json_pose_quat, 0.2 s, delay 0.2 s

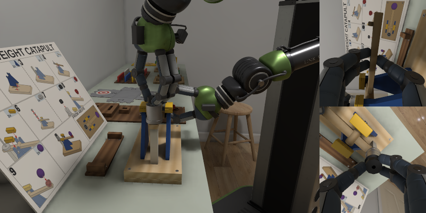R 601 14 939, 0 1 -100, -16 99 1, 18, tips 0 -18 145, 12 17 146, -12 17 147. L 508 -83 879, 77 -64 -4, -3 2 -100, 5, tips 0 12 145, 12 -10 147, -12 -10 147. Base. Camera 868 399 1069, -56 -77 -31, -81 59 0
{"right": {"position": [0.601, 0.014, 0.939], "rotation": [0.001, -0.078, 0.997, 0.003], "gripper": 0.018, "thumb": [0.000, -0.018, 0.145], "index": [0.012, 0.017, 0.146], "middle": [-0.012, 0.017, 0.147]}, "left": {"position": [0.508, -0.083, 0.879], "rotation": [0.293, -0.305, 0.652, -0.629], "gripper": 0.005, "thumb": [0.000, 0.012, 0.145], "index": [0.012, -0.010, 0.147], "middle": [-0.012, -0.010, 0.147]}, "base": [0.000, 0.000, 0.000]}

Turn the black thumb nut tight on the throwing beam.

{"right": {"position": [0.602, 0.014, 0.939], "rotation": [0.000, -0.055, 0.998, 0.000], "gripper": 0.021, "thumb": [0.000, -0.020, 0.146], "index": [0.012, 0.019, 0.147], "middle": [-0.012, 0.019, 0.147]}, "left": {"position": [0.508, -0.084, 0.879], "rotation": [0.292, -0.305, 0.653, -0.629], "gripper": 0.000, "thumb": [0.000, 0.002, 0.141], "index": [0.012, -0.001, 0.143], "middle": [-0.012, -0.001, 0.143]}}
